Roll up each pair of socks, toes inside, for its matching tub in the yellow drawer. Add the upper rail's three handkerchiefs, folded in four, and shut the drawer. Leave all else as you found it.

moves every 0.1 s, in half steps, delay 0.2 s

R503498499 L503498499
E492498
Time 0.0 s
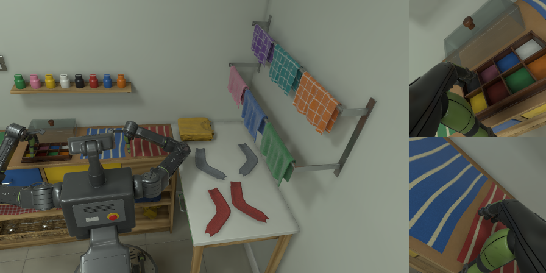C537 R413784594501600499476501597096t515488623i521606624m504606625r487607622l472604602e490764564 L293775562499600500524500403096t515512623i521394624m504394625r487393622l472396602e279775484

E471494
E441488
E409482
E381476
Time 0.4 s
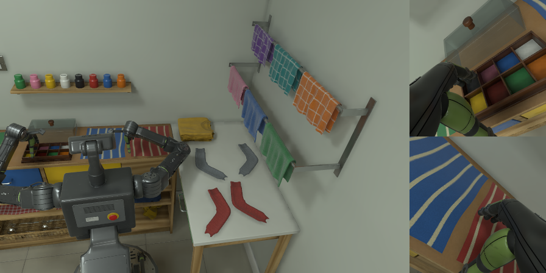C537 R413784594501600499476501597096t515488623i521606624m504606625r487607622l472604602e490764564 L293775562499600500524500403096t515512623i521394624m504394625r487393622l472396602e279775484

E361472
E350469
E350469
E360471
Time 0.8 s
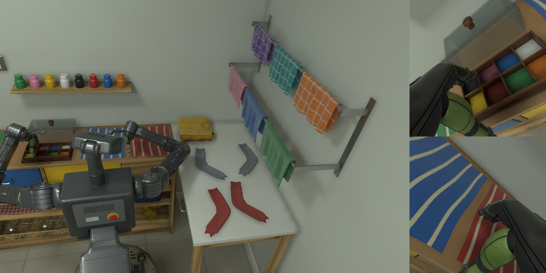C537 R413784594501600499476501597096t515488623i521606624m504606625r487607622l472604602e490764564 L294775562499600500524500403096t515512623i521394624m504394625r487393622l472396602e279775484

E380475
E408481
E443489
hold
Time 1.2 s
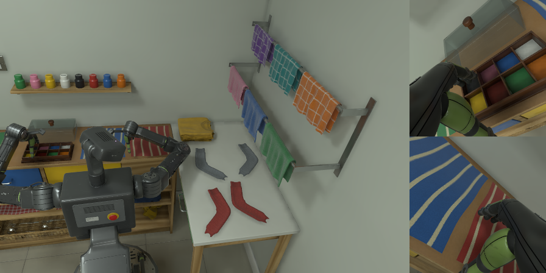C537 R413784594501600499476501597096t515488623i521606624m504606625r487607622l472604602e490764564 L294775562499600500524500403096t515512623i521394624m504394625r487393622l472396602e279775484

hold
R501498498
hold
hold
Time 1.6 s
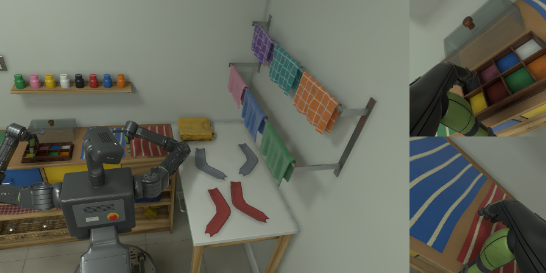C537 R413784594501600499476501597096t515488623i521606624m504606625r487607622l472604602e490764564 L294775562499600500524500403096t515512623i521394624m504394625r487393622l472396602e279775484

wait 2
E508500
E524500
E546500
E571500
E596500
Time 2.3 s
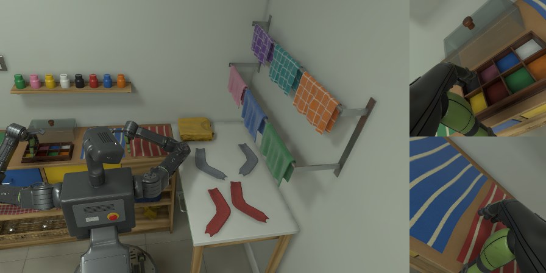C537 R413784594501600499476501597096t515488623i521606624m504606625r487607622l472604602e490764564 L294775562499600500524500403096t515512623i521394624m504394625r487393622l472396602e279775484

E618500
E638500
E654500
E666500
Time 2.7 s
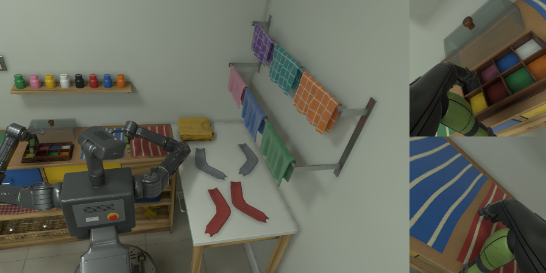C537 R413784594501600499476501597096t515488623i521606624m504606625r487607622l472604602e490764564 L294775562499600500524500403096t515512623i521394624m504394625r487393622l472396602e279775484

E675500
E679500
E678500
E673500
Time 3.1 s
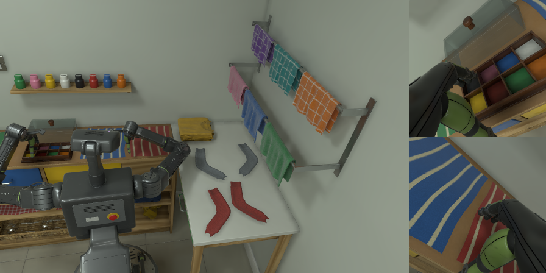C537 R413784594501600499476501597096t515488623i521606624m504606625r487607622l472604602e490764564 L294775562499600500524500403096t515512623i521394624m504394625r487393622l472396602e279775484

E664500
E651500
E634500
E613500
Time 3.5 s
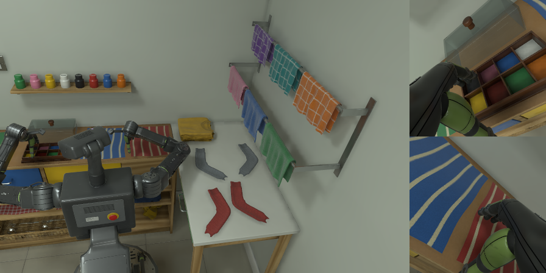C537 R413784594501600499476501597096t515488623i521606624m504606625r487607622l472604602e490764564 L293775562499600500524500403096t515512623i521394624m504394625r487393622l472396602e279775484

E590500
E564500
E538500
hold
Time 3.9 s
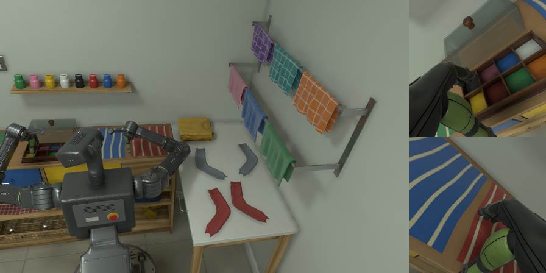C537 R413784594501600499476501597096t515488623i521606624m504606625r487607622l472604602e490764564 L293775562499600500524500403096t515512623i521394624m504394625r487393622l472396602e279775484

hold
hold
hold
hold
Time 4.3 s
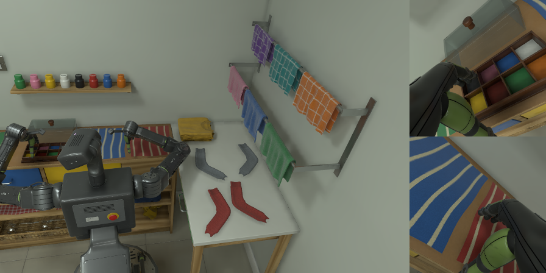C537 R413784594501600499476501597096t515488623i521606624m504606625r487607622l472604602e490764564 L293775562499600500524500403096t515512623i521394624m504394625r487393622l472396602e279775484

hold
E499500
E487502
E463506
E431512
E399517
E372522
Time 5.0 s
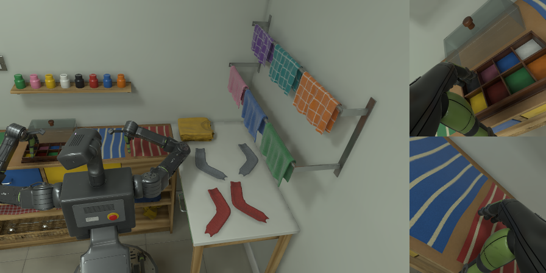C537 R413784594501600499476501597096t515488623i521606624m504606625r487607622l472604602e490764564 L293775562499600500524500403096t515512623i521394624m504394625r487393622l472396602e279775484

E355525
E348527
E351526
E366523
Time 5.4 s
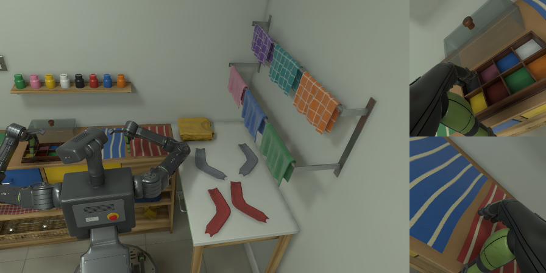C537 R413784594501600499476501597096t515488623i521606624m504606625r487607622l472604602e490764564 L293775562499600500524500403096t515512623i521394624m504394625r487393622l472396602e279775484

E389519
E421514
hold
hold
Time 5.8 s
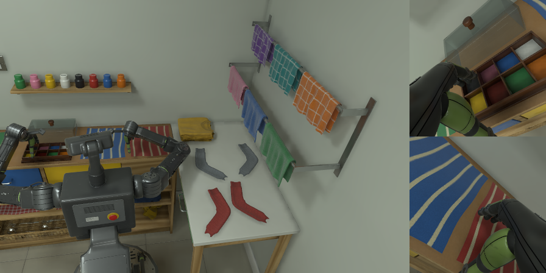C537 R413784594501600499476501597096t515488623i521606624m504606625r487607622l472604602e490764564 L294775562499600500524500403096t515512623i521394624m504394625r487393622l472396602e279775484

hold
hold
hold
hold
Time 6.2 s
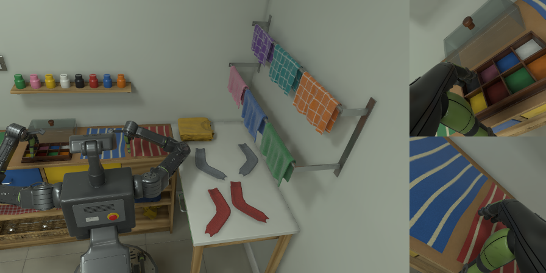C537 R413784594501600499476501597096t515488623i521606624m504606625r487607622l472604602e490764564 L293775562499600500524500403096t515512623i521394624m504394625r487393622l472396602e279775484

hold
B499500500
B492498499
B480494498
B467491497
B456488496
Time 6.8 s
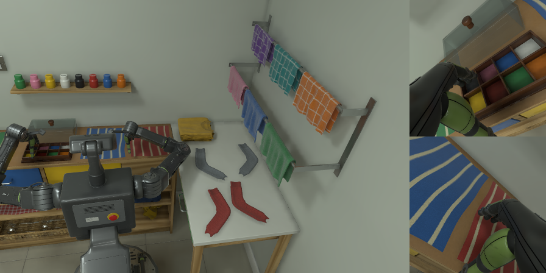C537 R414784593501600499476502597096t515488623i521606624m504606625r487607622l472604602e490764563 L294776561500600499524500403096t515512623i521394624m504394625r487393622l472396602e280775483

B448486495
B443484495
B440484494
B439484494
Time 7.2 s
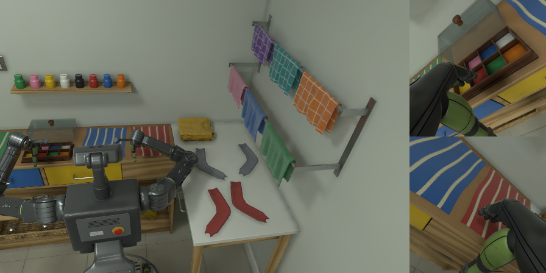C537 R426784573501600499477501597096t515488623i521606624m504606625r487607622l472604602e501764545 L306775544499600500523500403096t515512623i521394624m504394625r487393622l472396602e289775468

B442484494
B447485495
B454488496
B463490497
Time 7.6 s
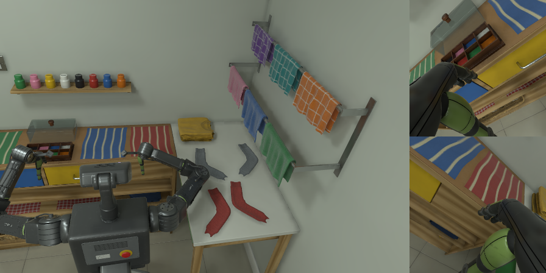C537 R441784550501600499479501598096t515488623i521606624m504606625r487607622l472604602e515764520 L321775522499600500521500402096t515512623i521394624m504394625r487393622l472396602e302775446

B475493498
B488497498
hold
hold
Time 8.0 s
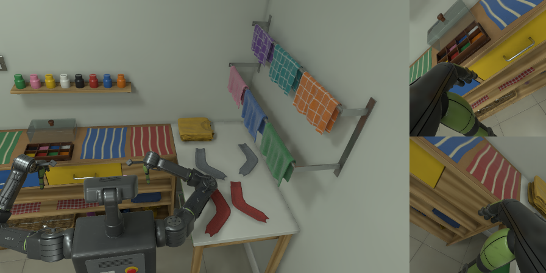C537 R450783536500600500480500598096t515488623i521606624m504606625r487607622l472604602e524764504 L329775509499600500520501402096t515512623i521394624m504394625r487393622l472396602e310775433

hold
hold
L503494495
hold
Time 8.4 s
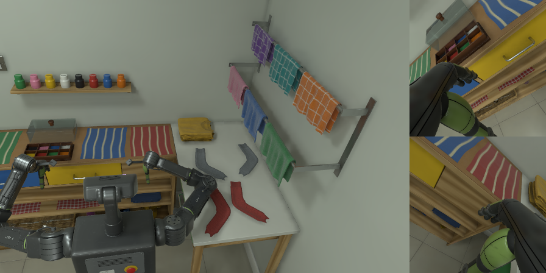C537 R449784537501600499480501598096t515488623i521606624m504606625r487607622l472604602e525764503 L328776511500600500520500402096t515512623i521394624m504394625r487393622l472396602e311775432

hold
L502500500r500501500
L506506499506500501500
L515516499514500503500t500499500r500502500l500501501
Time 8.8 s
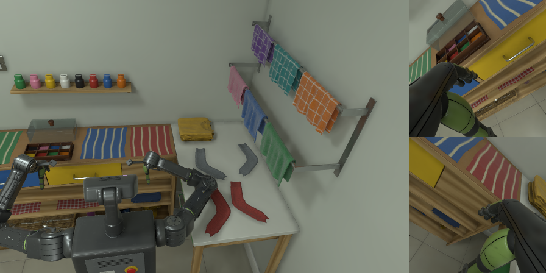C537 R449784537501600499480501598096t515488623i521606624m504606625r487607622l472604602e525764503 L328775510499600500520500402096t515512623i521394624m504394625r487393622l472396602e311775432

L522526501522500505500t500493502i500503501m500502500
L526534503527500506500t500497501i500504501m500504500r500503500l500502501
L530540504529500506500t500490502i500504501m500502500
L531542507529500506500t500498500i500503500m500504500r500504500l500502501
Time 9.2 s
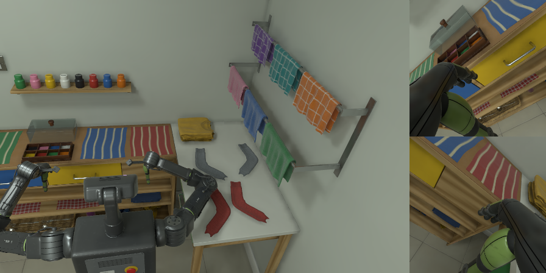C537 R449784537501600499480501598096t515488623i521606624m504606625r487607622l472604602e525764503 L332780511497599512520512403096t515508624i521396625m504395625r488395622l472397603e310778427

L530540510529500506500t500495501i500503501m500502500l500502501
L530540510529500506500t500500499i500503500m500504500r500504500l500501500
L530542512530500504500t500495501i500504501m500502500r500503500l500503502
L532544515529500506500t500484501i500509501m500505500r500504500l500504502
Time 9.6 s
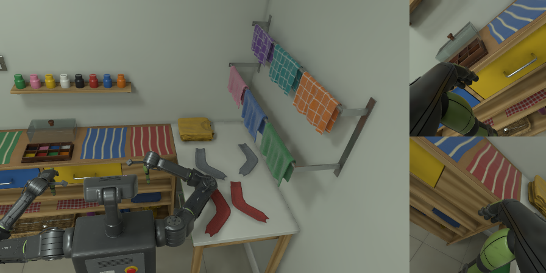C537 R449784537501600499480501598096t515488623i521606624m504606625r487607622l472604602e525764503 L338789514492594534519534408089t515503625i521400626m504399625r488400622l472399604e311784416

L531544517529500506500t500499499i500503499m500505500r500504500
L531544519529500506500t500503499m500505500r500505500l501504502
L532544521529500506500t500504499i500500499m500505500r500505500l500504502
L532546525529500506500t500496500i500502500m500502500r500505500l500505502
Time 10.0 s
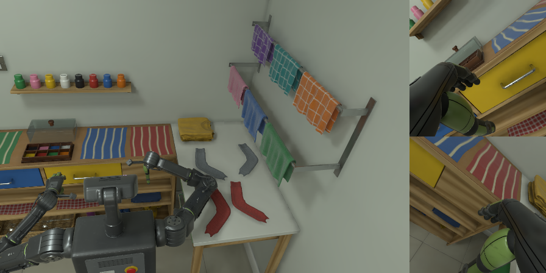C537 R449784537501600499480501598096t515488623i521606624m504606625r487607622l472604602e525764503 L344799519489584554517555418074t515495625i521408626m504404625r488405622l472404606e316796410

L531546529529500508500t501481500i500510501m500505500r500504500
L529546535529500508500t500493499i500505500m500505500r500505500l500503501
L527544549527500506500t500500499i500503500m500505500r500505500l500506501
L522540562527500506500t499499499i500502499m500510500r500505500l500507501
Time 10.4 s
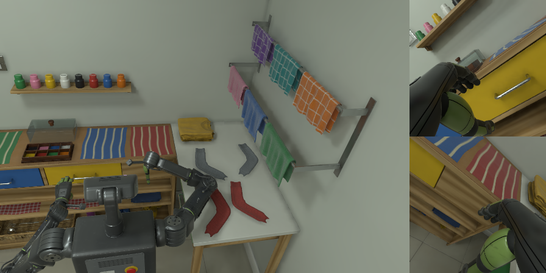C537 R449784537501600499480501598096t515488623i521606624m504606625r487607622l472604602e525764503 L351808526486569570514572432062t516488625i521413626m504409625r488411621l472409608e331813407

L518536569525500505500i500504500m500505500r500505500l500506500
L516534571523500505500i500509500m500505500r500505500l500504500
R500498498 L514528568520500504500t500496500i500505500m500505500r500505500l500504500
L514524562518500504500t500496500i500505500r500505500l500505500
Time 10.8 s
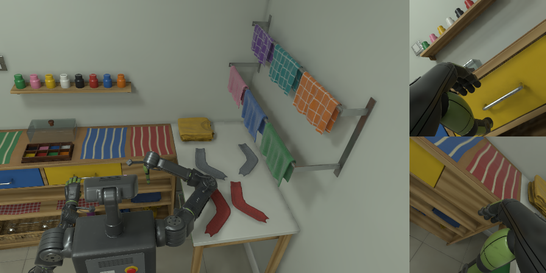C537 R449784537501600499480501598096t515488623i521606624m504606625r487607622l472604602e525764503 L355817540483554583511584447054t515486624i521417625m504418625r488417621l472417609e353827412

L511516547514500503500i500505500m500505500r500505500
L509514533510500502500t500497500i500503500m500501500r500504500l500503500
L503504515t501486498i500508499m500504499
Lt500499500i500501500m500502500
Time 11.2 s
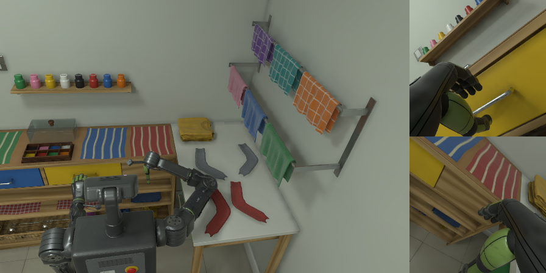C537 R449784537501600499480501598096t515488623i521606624m504606625r487607622l472604602e525764503 L357821553482544588509590457043t515482624i521424625m504424625r488423622l472422609e378832425

L498496498t500493499i500505499m500504499
Lt499506501i500497500m500500501
hold
hold
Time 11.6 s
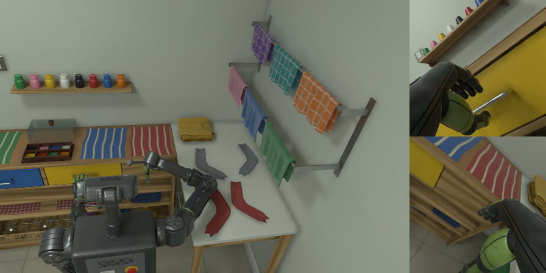C537 R449784537501600499480501598096t515488623i521606624m504606625r487607622l472604602e525764503 L357822554482542589509591459032t515475623i521429625m504427625r488425622l472423609e384831428

L498496498
hold
L498496498
hold
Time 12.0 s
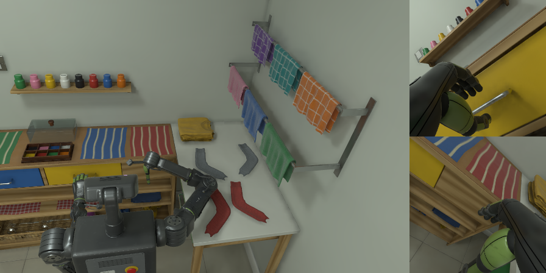C537 R449784537501600499480501598096t515488623i521606624m504606625r487607622l472604602e525764503 L357822554482542589509591459040t514480624i521426625m504426626r488425622l472423609e384831428

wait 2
L500498500t501497500m500502499r500501500l500501500
L499500504t501492499i500503500m500503499
L498502508t501500500i500501500m500501499
L498502510t500502500m500499500
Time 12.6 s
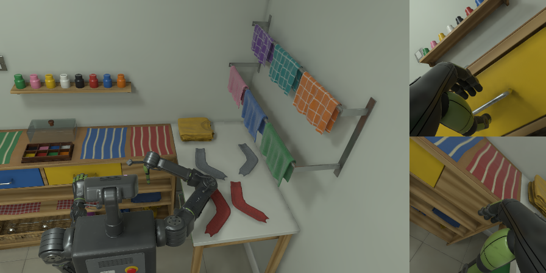C537 R449784537501600499480501598096t515488623i521606624m504606625r487607622l472604602e525764503 L357822554482542589509591459039t515480624i521426625m504426626r488425622l472423609e383831428

L498500510
L496500507t500501500i500501500m500501500r500501500l500501500
L496502507t500496500m500501500
L498502508t500500501
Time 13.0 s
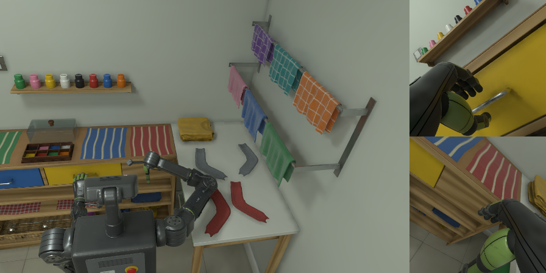C537 R449784537501600499480501598096t515488623i521606624m504606625r487607622l472604602e525764503 L357822556482542589509591459037t515479624i521427625m504427625r488426622l472424609e385831431

L498502510t500495499i500502500m500501500
L498502510t500502500i500500501m500500501e494498509
L498502508e492498509
L496502507t500501500r500502500l500501500
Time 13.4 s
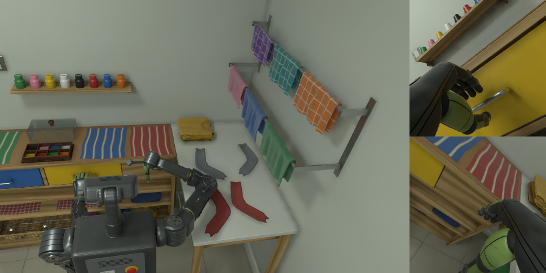C537 R449784537501600499480501598096t515488623i521606624m504606625r487607622l472604602e525764503 L356823559482542589509591459034t515477624i521428625m504428625r488427622l472425609e385830433

L496502509t500500501i500501500m500501500
L498502510
L498502508
L498500508
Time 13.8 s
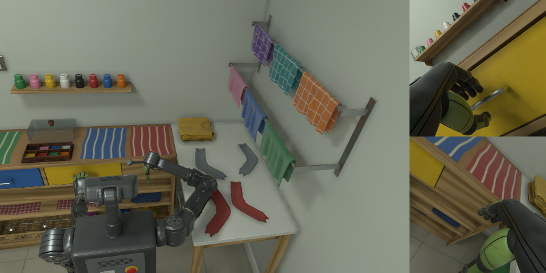C537 R449784537501600499480501598096t515488623i521606624m504606625r487607622l472604602e525764503 L355824561482542589509591459035t515478624i521428626m504428626r488428621l472425609e385829435

L498500508
L499502506
L498500502t500500499
L498498500
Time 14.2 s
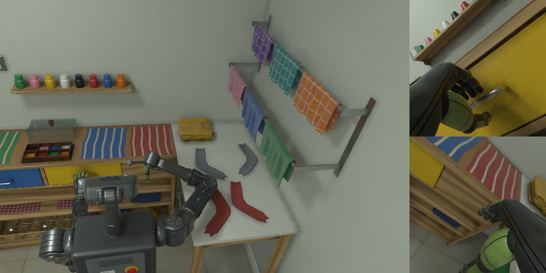C537 R449784537501600499480501598096t515488623i521606624m504606625r487607622l472604602e525764503 L355825563482542589509591458034t515478625i521429626m504428626r488429621l472426609e385829438

hold
hold
L498498500502502500500t500496500i500507499m500506499r500505500l500505500e488500499
Le486500499
Lt500496500i500506500m500505500r500505500l501505500
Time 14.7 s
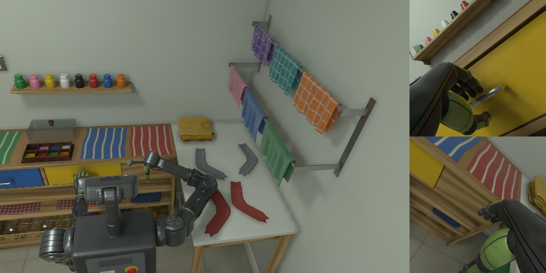C537 R449784537501600499480501598096t515488623i521606624m504606625r487607622l472604602e525764503 L355825564482542589509591458034t515478624i521429626m504428626r488429621l472426609e385828438

Lt500497500i500504500m500504500r500505500l501506500
Lt500497500i500504500m500504500r500505500
Lt500497500i500505500m500505500r500505500l500505500
Lt500496500i500504500m500505500r500505500l500505500
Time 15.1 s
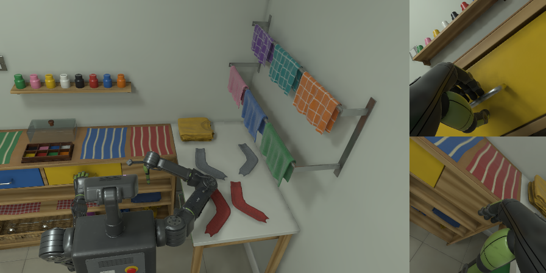C537 R449784537501600499480501598096t515488623i521606624m504606625r487607622l472604602e525764503 L355825564482542589508591459023t515473624i521436625m504435625r488435622l473432609e384828438

Lt500496500i500505500m500505500r500505500l500505500
Lt499496500i500505500m500505500r500505500l500506500
Lt499496500i500505500m500505500r499500500l500506500
Lt500496500i500500499m500505500r500499500l500506500
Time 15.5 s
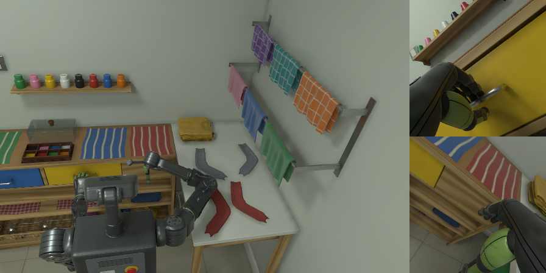C537 R449784537501600499480501598096t515488623i521606624m504606625r487607622l472604602e525764503 L355825564482542589508591459012t516469624i521442625m504441625r488441622l473439609e384828438

Lt500496500i500499499m500500499
Lt500496500m500499499
Lt500496500
Lt500495500i500499500
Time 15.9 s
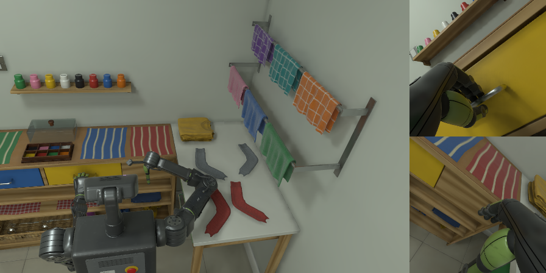C537 R449784537501600499480501598096t515488623i521606624m504606625r487607622l472604602e525764503 L355825564482542589508591459005t515464624i521443625m504445626r488441622l472446610e383828438

L498500498500500500500t500498500i500501500r500501500l500500499
Lt502483493i499509497m500505498r500503499
Lt504470484i499517493m500510495r500505498l500501499
Lt505464478i499520490m501512494r500507497l501503499
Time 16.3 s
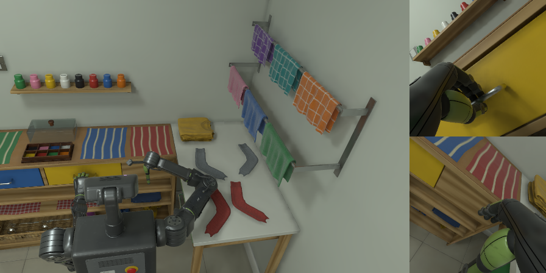C537 R450784537501600499480501598096t515488623i521606624m504606625r487607622l472604602e525764503 L355825564482542589508591459003t515461625i521442625m504443625r488441622l472445609e383828438

Lt505465479m501510495r501506498l501502499
L502494490i499519491m501510495
L504494480
L507494467l500502500
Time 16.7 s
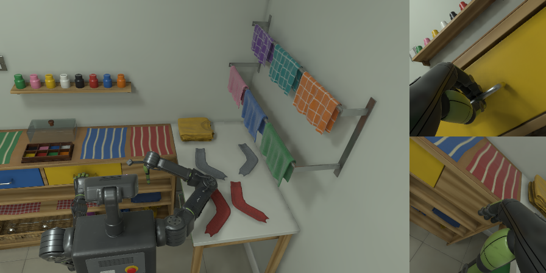C537 R449784537501600499480501598096t515488623i521606624m504606625r487607622l472604602e525764503 L355826564481542589507591458000t516456623i521445624m505446624r488443622l473444609e384828438

L510492451l500502500
L513492439
L513492439
L510492451i500518492r500504498
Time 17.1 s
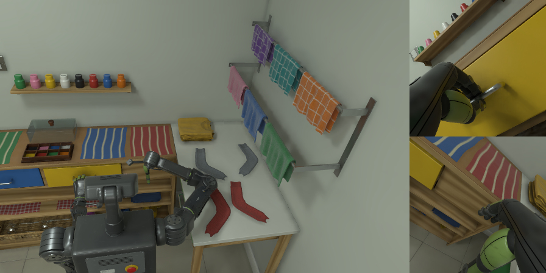C537 R449784537501600499480501598096t515488623i521606624m504606625r487607622l472604602e525764503 L356826558481543589507590458000t516456623i520445624m505447624r488443622l472443609e383830434

L509490457t505467480
L509490457
L509490455
L510490453
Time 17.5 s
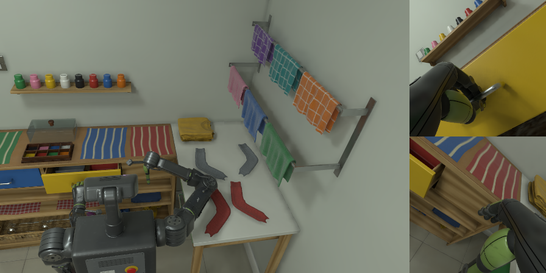C537 R449784537501600499480501598096t515488623i521606624m504606625r487607622l472604602e525764503 L358826547482542589507591458000t516455622i521448624m505450623r488446620l472442610e385833422

L510490453l501504499
L510490453
L510490453
L510490453
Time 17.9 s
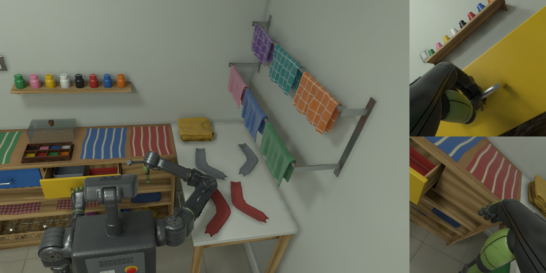C537 R449784537501600499480501598096t515488623i521606624m504606625r487607622l472604602e525764503 L360826538482542589507591459000t516455622i521448624m505450623r488447620l472442610e386834413

L510490453
L509490455
L509490459
L507490467
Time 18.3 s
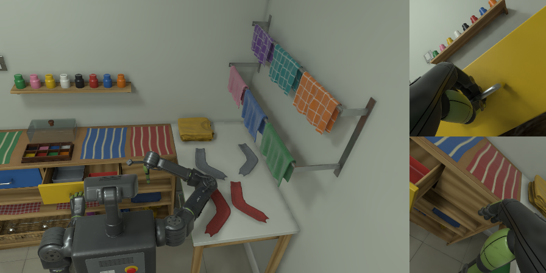C537 R449784537501600499480501598096t515488623i521606624m504606625r487607622l472604602e525764503 L362826528482542589507591459000t516456622i521448624m505450623r488447620l472442610e388833403

L505490475
L503490484
hold
Lt505466479
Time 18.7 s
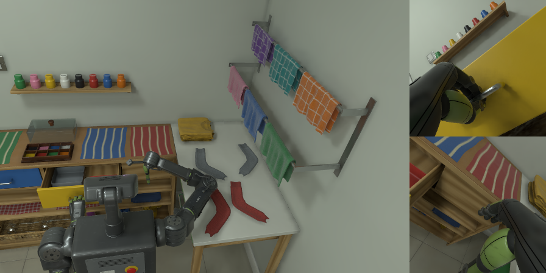C537 R449784537501600499480501598096t515488623i521606624m504606625r487607622l472604602e525764503 L363826523482542589507591459000t516456622i521448624m505450623r488447620l472442610e390832397

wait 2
L502490492
L502490488
L503490484
L503490484
L503490484
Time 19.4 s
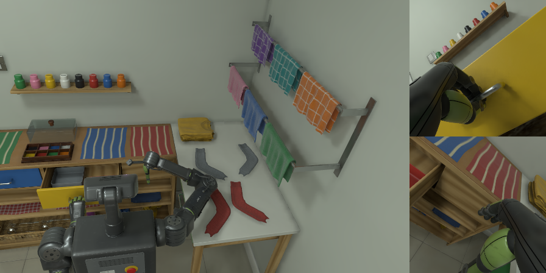C537 R449784537501600499480501598096t515488623i521606624m504606625r487607622l472604602e525764503 L363826522482542589507591459000t516456622i521448624m505450622r488447620l472442610e390832396

L503490484
L503490484
L503490484
L503490484
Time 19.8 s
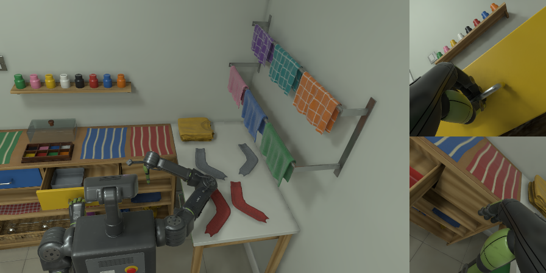C537 R449784537501600499480501598096t515488623i521606624m504606625r487607622l472604602e525764503 L364826519482542589507591459000t516456622i521448624m505450622r488447620l472442610e391832393

L503490484e495498485
L503490484e493496484
L503490484e497496485
L503490484e499496485
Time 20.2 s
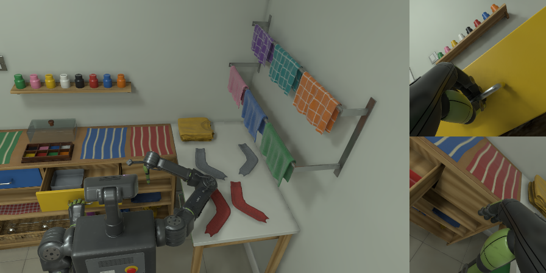C537 R449784537501600499480501598096t515488623i521606624m504606625r487607622l472604602e525764503 L364826517482542589507591459000t516456622i521448624m505450622r488447620l472442610e392831391

L503490484e499496485
L503488484e499496485
L503488484e501496486
L503488484e501496486
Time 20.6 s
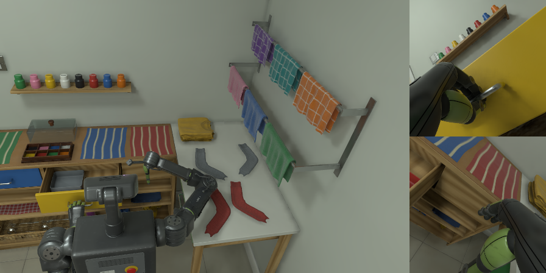C537 R449784537501600499480501598096t515488623i521606624m504606625r487607622l472604602e525764503 L365826514482542589507591459000t516456622i521448624m505450622r488447620l472442610e391830388

L503488484e501496486
L503488484e501496486
L503488484e501496486
L503488484e499496485
